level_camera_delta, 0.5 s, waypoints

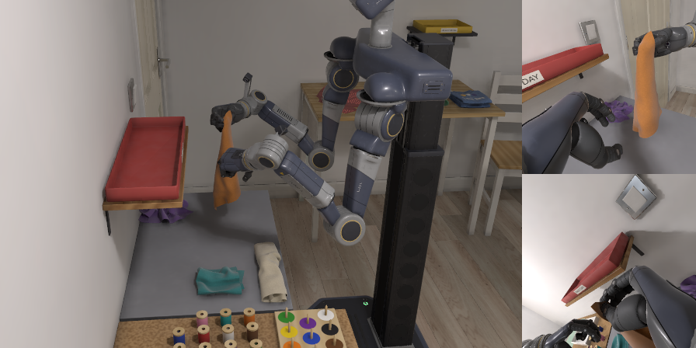R -112 606 1586, 9 2 -100, -100 0 -9, 0, tips 15 45 122, 23 54 125, 5 51 124, -10 43 56, -22 42 51. L -65 697 1408, -2 87 50, 85 28 -44, 36, tips 15 -21 125, 24 -73 126, 7 -72 126, -10 -40 66, -21 -39 60. Base. Camera 942, 0 44 90, 100 0 0

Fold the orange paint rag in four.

R502497511501500500500t502519491i498488495m500491495r500500500l500500500 L499532501527489481502t500500500i500500500m500499500r500500499l500500500 B500500500
